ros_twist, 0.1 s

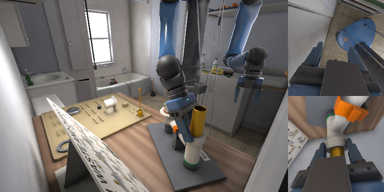R 577 -201 992, 38 35 -86, -68 73 0, 56. L 308 155 970, 11 -3 -99, -64 -77 -5, 70. Base. Camera 925 -355 1268, -92 0 -39, 0 100 -1

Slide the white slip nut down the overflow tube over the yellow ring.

right_twist: {linear: {x: -0.013, y: 0.013, z: 0.000}, angular: {x: 0.00, y: 0.00, z: -1.40}}
right_gripper: {position: 0.051}
left_twist: {linear: {x: 0.000, y: 0.000, z: 0.000}, angular: {x: 0.00, y: 0.00, z: 0.00}}
left_gripper: {position: 0.070}
cmd_vel: {linear: {x: 0.000, y: 0.000}, angular: {z: 0.00}}
